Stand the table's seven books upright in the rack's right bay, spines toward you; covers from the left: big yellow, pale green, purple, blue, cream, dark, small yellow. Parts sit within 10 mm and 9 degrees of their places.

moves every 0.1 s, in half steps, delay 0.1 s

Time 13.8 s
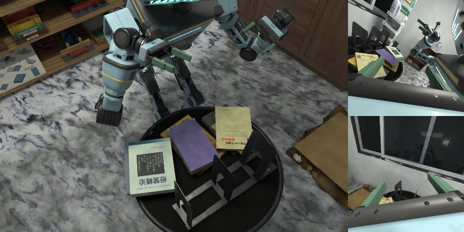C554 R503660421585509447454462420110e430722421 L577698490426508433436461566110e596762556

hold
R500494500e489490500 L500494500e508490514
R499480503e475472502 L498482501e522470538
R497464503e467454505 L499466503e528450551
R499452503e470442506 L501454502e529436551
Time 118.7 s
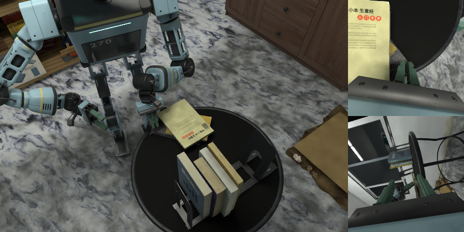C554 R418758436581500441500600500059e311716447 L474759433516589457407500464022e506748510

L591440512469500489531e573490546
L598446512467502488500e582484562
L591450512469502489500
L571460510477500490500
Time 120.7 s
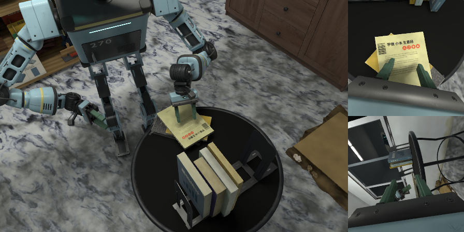C554 R419758437582500442500600500043e312718447 L507759435509590456402500480060e532739523

R566512544500490500500e547540489 L502534499
R581512555500486500500e560548493 L499530503503500501500
R590514560501484502500e567552494 L486518512
R590516562501484502500e571550499 L473514524
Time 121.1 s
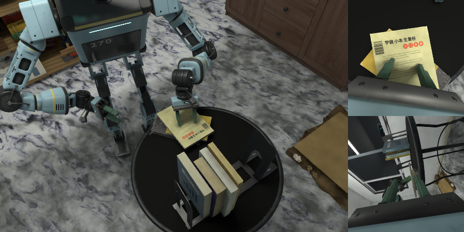C554 R438761450588500452500600500043e325728446 L506763436508590458402500481060e531740525

R589516563500482500500e572546503 L462514535
R584514558500484500500e569540504 L458514539
R566510544501488502500e555530503 L461514536
R542506528503492501500 L470514527
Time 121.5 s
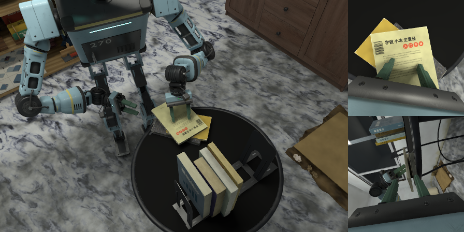C554 R453763461592500461500600500043e339737447 L499763442508590457402500481060e529742528

R524504516500494500500 L480514519
R512502508 L487514512
L492514508
hold
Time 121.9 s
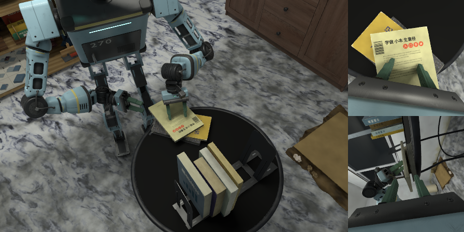C554 R457764464593500463500600500043e342738447 L497763444508590457402500481060e528743529

hold
hold
R523502493 L496490506
R543504484 L499466507503500501483
R553502481 L515444511495496509500
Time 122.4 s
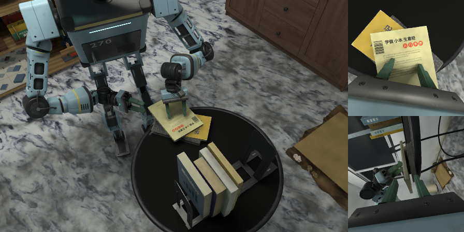C554 R461764462593500463500600500043e346739447 L496760444508591458402500481055e528742527

R552500479 L531442524491494519500e524488538
R548500480 L542458535487492527500e526488574
R541500483502502499460 L548474537484490530500e527484597
R524500490502502499460 L550480538484490530500e522478606
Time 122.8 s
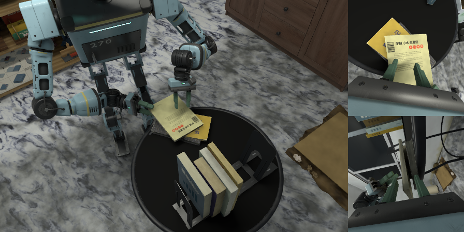C554 R472764458593500463500600500033e354740446 L505750451494586450405479476043e534739541

R507500497501500502467 L550480538484490530500e511474606
R500500500 L548480537484490530500e501476601
L547480535485490528500e490482591
L542484528488492522500
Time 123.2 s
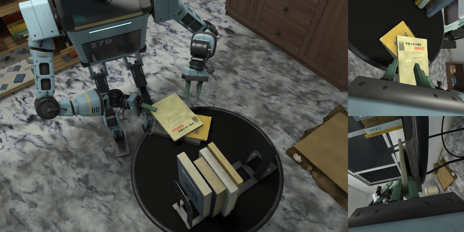C554 R473764457593500463500600500013e355740446 L516746459480577439415456473043e534734563

L530488520489494515500
L515494509495496509500
hold
hold
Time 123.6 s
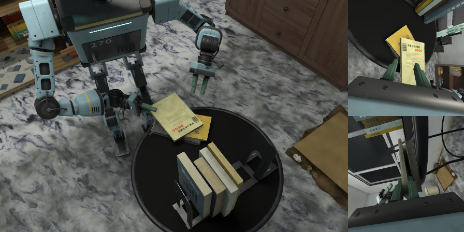C554 R473764458593500463500600500013e355740446 L520744462476572435419448472043e532733569

hold
R499480498500498500500 L490500497496498506500
R497460493500494500500e491478473 L476500495493496514500
R493454473499484498500 L465498493489494522500
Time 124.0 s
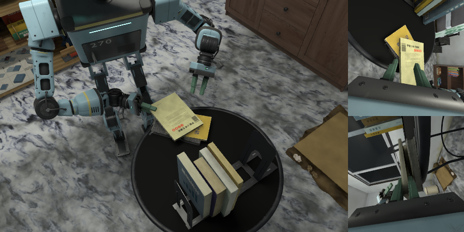C554 R472761457594502465498600501013e354738443 L517744462474569432422443473043e530735570

R488462455498474496500 L458498491485492528500
R483466444498470496500 L452498489484490528500e434534514
R483468442500468496500 L452498489484490528500e432534513
R482470445500468496500 L455496490484490528500e435528511
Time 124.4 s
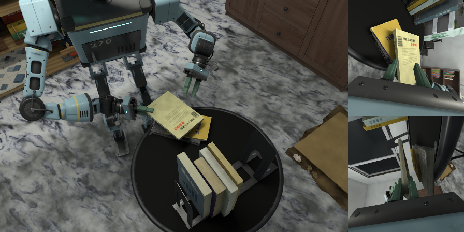C554 R469754446599501488499600500013e346724431 L508743459466554423438426475043e517741573

R482472447498468496500e487424451 L458496491486492529500e436522513
R483472449500470496500e509408444 L459496491485492528500
R482470447500470496500 L459498491485490528500
R481472449501468497500 L458496491484490528500
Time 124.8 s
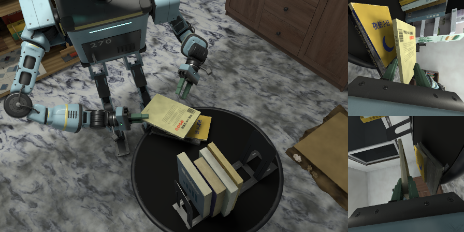C554 R464748433599501515499600499013e346705420 L497743457462534414460410482043e503746575

R479470448501466497500 L456494492484490528500
R479470448501466497500 L455496490484492530500
R478470446501466497500 L457496490484492530500e430506507
R482474456501472497500 L459496491484490530500
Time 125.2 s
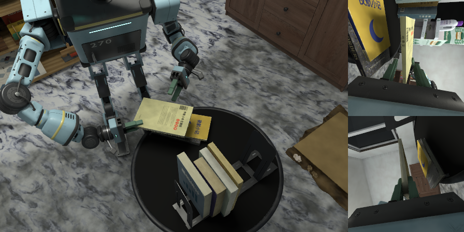C554 R460743422593502537498600499013e356687414 L489742455462517409479403490043e488747577

R484480467503478497500 L460494493484490530500
R491488482503488497500 L467496494488492524500
R500494494501496497500 L477498497492494516500
L484500498493496509500
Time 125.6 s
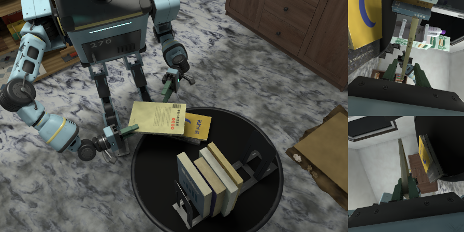C554 R458741417588502547498600499013e360684413 L482742454467502406498400499043e476747578

R500496500 L491498499496498506500
R500496500502500495500
R500498500
hold
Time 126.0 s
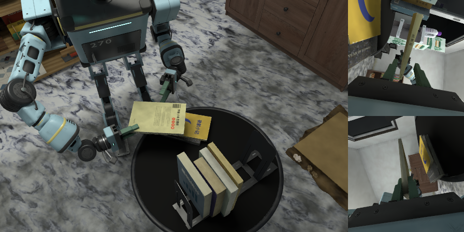C554 R458741417588501547499600499013e360685413 L481741454468500405500400500043e474747579

L500500500
hold
L498500490
L496498474499500498500
L493496462
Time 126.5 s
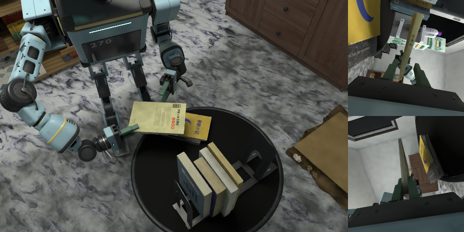C554 R458741417588501547499600499013e360685413 L480741450468500405499400501043e475748576

L489498457
L487500458e488518455
L487500464e486514460
L490500476
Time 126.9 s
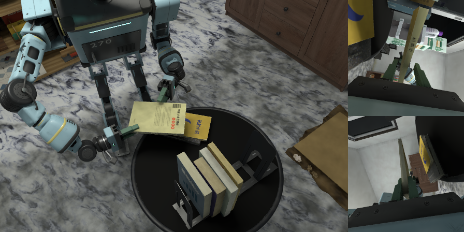C554 R458741417588501547499600499013e360685413 L478741442468499405500400501043e473752567

L496500491
hold
L501500502499500498460
L500500500499500498460
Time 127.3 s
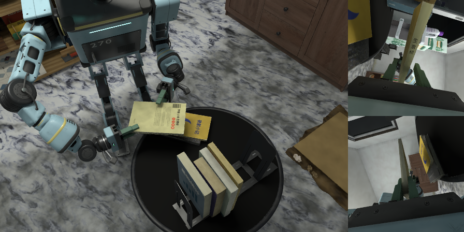C554 R458741417588501547499600499013e360685413 L477741441468499405499400501028e473752565

L499500498500500500465
hold
hold
hold
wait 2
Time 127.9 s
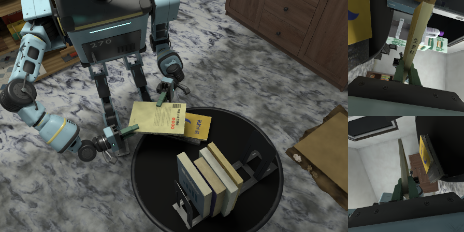C554 R458741417588501547500600499013e360685413 L477741440468500405499400501013e473752565

R501500502500500500530
hold
hold
L499496498
hold
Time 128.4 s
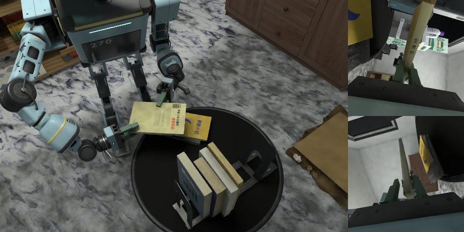C554 R458741417588501547500600499043e360685413 L477741440468500405499400500013e473752565

hold
R495500498
R478500488
R456500477 L499496498499500498500
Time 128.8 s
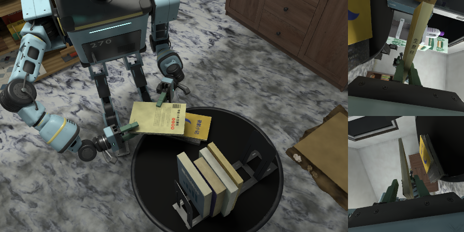C554 R457741417588501547500600499043e359684413 L477741440468500405499400500013e473752565

R435500468e457500505 L497492493499502492500
R424502467500504500500e441502509 L494488485498506484500
R432510482502516499500e428506514 L493484479498508475500
R451516507502528499500 L494480474498508468500
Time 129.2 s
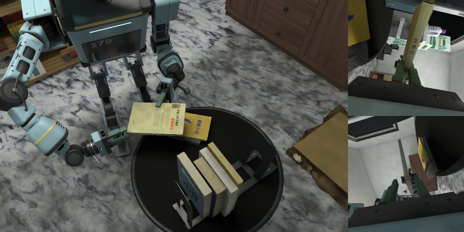C554 R443741410590501544500600499043e346685415 L476740438465504406490401500013e476754560

R466518523500534500500 L493476473497508467500
R475518528500534500500 L492476471497508467500e524512447
R477520529500534500500 L494478470499508466500e522512443
R477520529500536500500 L496480469499506466500e522508443
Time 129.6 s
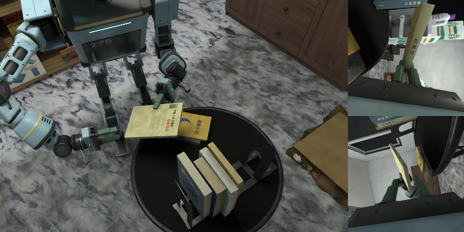C554 R436745415598500521500600500043e330689421 L475735431461514409465406501013e481757549

R477518529500536500500 L496486469499502466500e515502448
R475520530500534500500 L496494469499496466500e506500456
R474520530500534500500 L498500468500490468500e505500465
R473520528498536501500 L500506470499486470500e503498475
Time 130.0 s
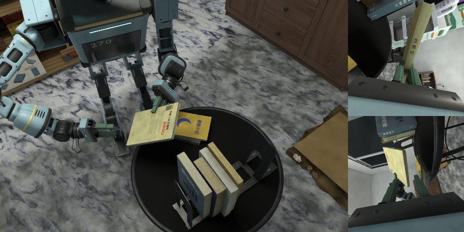C554 R431749422600500494500600500043e317698431 L474733424466526409441419499013e484757539

R473520528498536501500 L501508471499482470500
R474520530500534500500 L501510471499482470500
R472520531500534500500 L502512473499482470500e476498479
R472520531498534501500 L504512472499480470500e485498480
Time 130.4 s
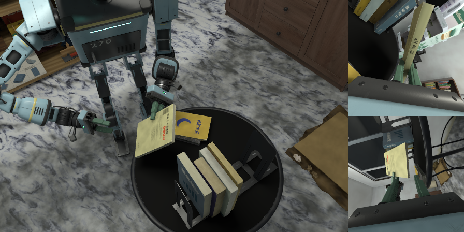C554 R425753428595500468500600501043e311706439 L474736418485532407424435490013e479757535

R474520530498534501500 L504510472499480470500
R475518528500532500500 L502508473499482470500
R481514521500524500500 L502510473499482470500e474494478
R486510514500516500500 L502510473500480470500e484494476
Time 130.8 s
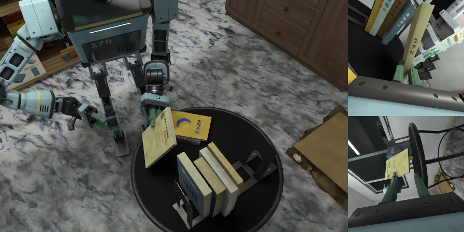C554 R419757434584500446500600501043e311714445 L475738412507534406414454477013e472756530

R494504507500508500500 L505508474500480468500e479494476
R497502503500504500500 L503508475498482468500e482494477
L501508476499482470500e493494473
L503506475499480470500e503492466
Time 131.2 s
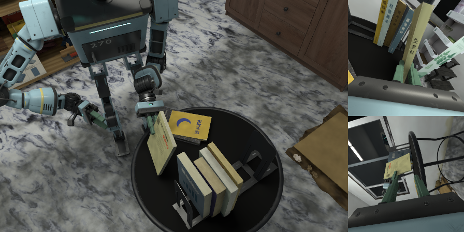C554 R418758436581500441500600501043e312716446 L475741406528531409410476464013e469755525

L503506475499480470500e511492463
L502504478499484472500e515494463
L500504485500488478500e514496471
L501502491498492486500e513496479
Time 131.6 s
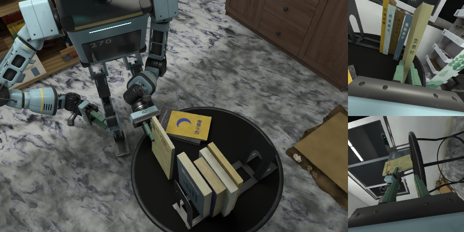C554 R418758436581500441500600501043e312716446 L475743400546523414413495452013e471753517

L500500496499496492500
L501498497500498496500
hold
hold
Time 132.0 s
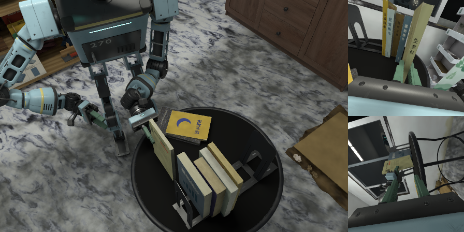C554 R418758436581500441500600500043e312716446 L475743399550522416414500449013e472753515

hold
L504496483499502498500
L510496466
L520496453
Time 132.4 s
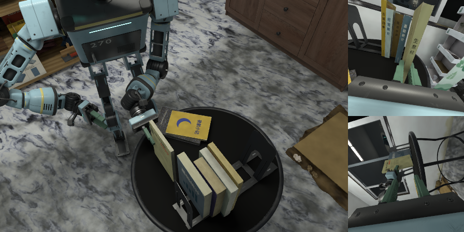C554 R418758436581500441500600500043e312716446 L477743394549522416414501450013e472752512

L529500445
L535500442
L533500443
L533500443
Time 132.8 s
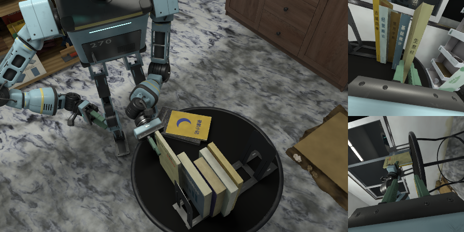C554 R418758436581500441500600500043e312716446 L483743383549522416414501450013e476748502

L533500443
L533498448
L529498456
L527498476
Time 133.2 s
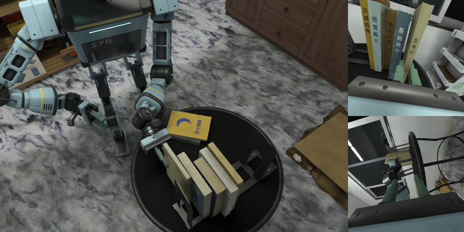C554 R418758436581500441500600501043e312716446 L491744372549522416414501450013e480743492

L526498494499498498500
L522498495
L521498487
L519498477
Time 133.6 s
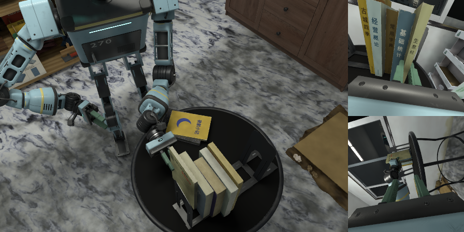C554 R418758436581500441500600500043e312716446 L495744369550522416414501449013e482741490

L519498473
L517498473
L514498477
L509498485
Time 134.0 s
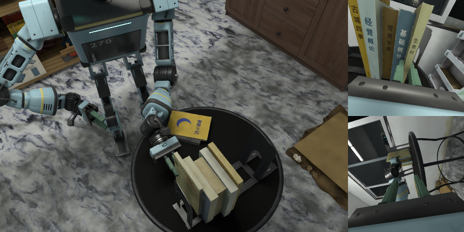C554 R418758436581500441500600500043e312716446 L499744364550522416414501449013e484738485

L506498493
hold
L502498499
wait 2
L499504498500500500500
L496510495503500501500
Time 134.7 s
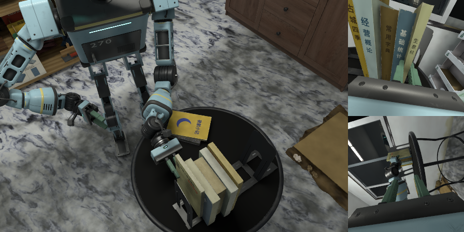C554 R418758436581500441500600500043e312716446 L499744363550522416414501449013e484737484

L494514496503500503500
L494512496503502503510
L497506497503502501508
L499502498500500500500
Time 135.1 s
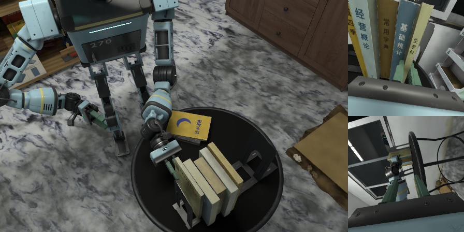C554 R418758436581500441500600500043e312716446 L498747362549526417414501450023e483736483

hold
L497502503
L489502522
L479500543
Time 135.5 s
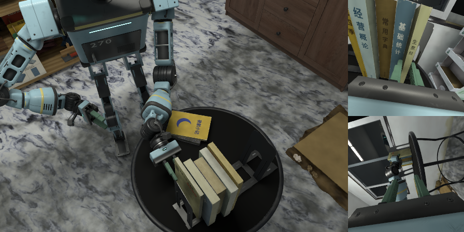C554 R418758436581500441500600501043e312716446 L497747364549526417414501450021e483737485

L472490568
L472478585503500501539
L485472595506502504500
L500470600509502505500e499538572
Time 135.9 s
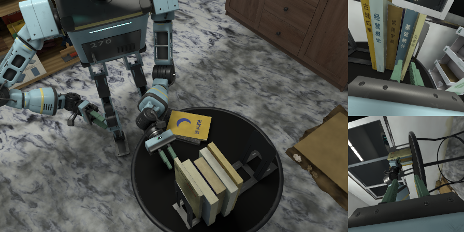C554 R418758436581500441500600500043e312716446 L492744378548527417413501450031e481747499

L516482602516504507500
L528494601519504509500
L536500602522504511500
L537502600524506512500
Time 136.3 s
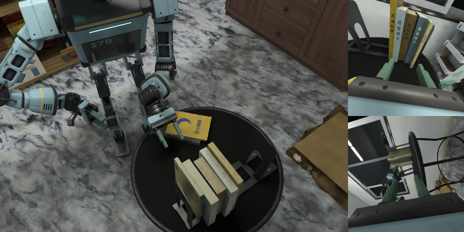C554 R418758436581500441500600500043e312716446 L496740400544539419412501452060e485753514

L537502601524506512500e549512551
L537502601522506512500e568504550
L537502601522504512500e584496547
L534502594522504511500e572492544
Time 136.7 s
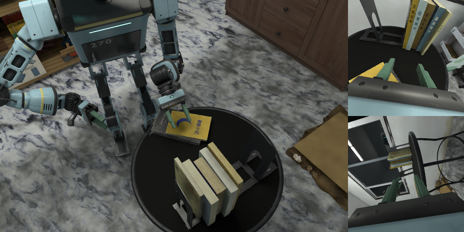C554 R418758436581500441500600500043e312716446 L504740423536556425410500457060e499754526

L528502573518504508500e542494535
L519500551513502505500
L511500528508500503500e520496511
L505500513e521494504
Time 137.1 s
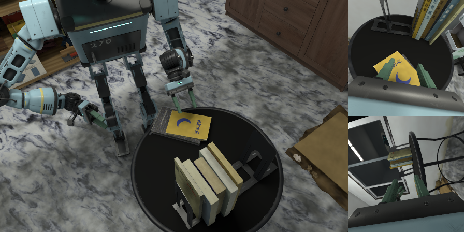C554 R418758436581500441500600500043e312716446 L508740437531566431409500459060e506753532

L503502503503500501500
hold
L500500500
hold
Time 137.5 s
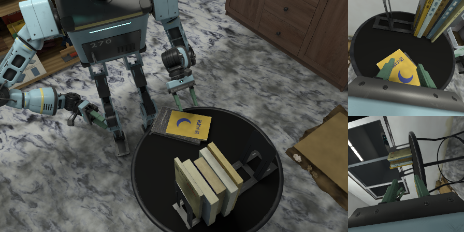C554 R418758436581500441500600500043e312716446 L509740438530567432409500459060e507753532

hold
hold
L503516497506498504500
L506534493516496507500
L509550490524494512500
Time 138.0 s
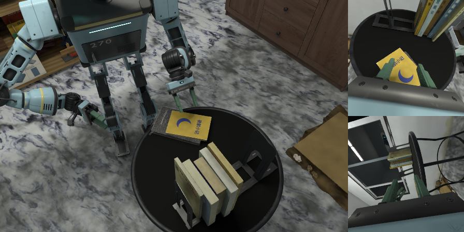C554 R418758436581500441500600500043e312716446 L510744438529572437409500458060e507753530

L510562487528494515500
L513568488530492516500e489498468
L511566489530492516500e502494467
L507556491524494512500e521488476
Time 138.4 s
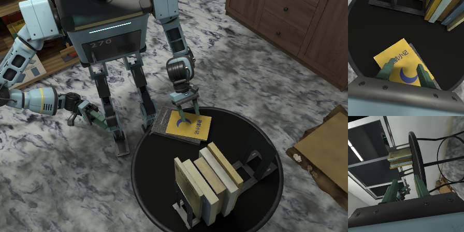C554 R418758436581500441500600500043e312716446 L512758435523587456412499452060e506752523

L507548495516496507500
R501500502 L504542498508498503500
R503502503 L496536502
R518504512500496500500 L482520508
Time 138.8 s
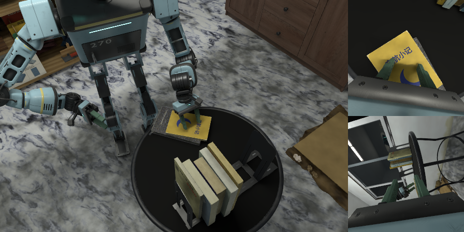C554 R418758436581500441500600500043e312716446 L513767434521590463413500451060e508751523

R538510523500492500500 L463512515
R559516534500486500500 L449512519
R576520542500482500500e555540486 L445512523
R583520550500480500500e565542484 L441514524503502503500
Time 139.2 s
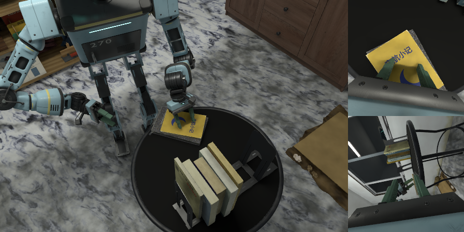C554 R432762445587500451500600500043e320723444 L502767438522590462413500451060e505753525

R586520551501480502500e567540490 L441514524
R584522552501480502500e567538494 L441514524
R578520548500482500500e564534498 L443514524
R558516537500486500500e549524499 L450514521
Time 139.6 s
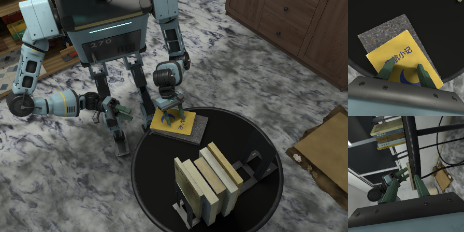C554 R448766455593500463500600500043e335732443 L492767442521590462413500451060e499755527

R538510523501490502500e532514500 L459514517
R521506513e519508499 L472514511
R511502506 L483514507
hold
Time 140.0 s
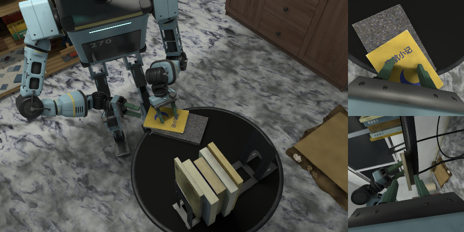C554 R454767459594500467499600500043e340734443 L487767444521590462413500451060e496755528

L493514505
hold
hold
R520502490 L495492504
R540504481 L495470504502500504481e489498485
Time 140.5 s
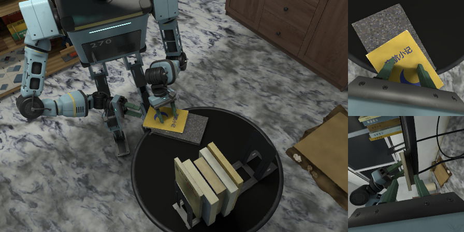C554 R454767459594501467499600500043e342734443 L486767444521590463413500451060e496755528

R552502479 L503446503495498509500e489498485
R552500479 L508440510489498515500
R549500482 L512454513485496521500
R543500484500502500460 L512472514480496525500
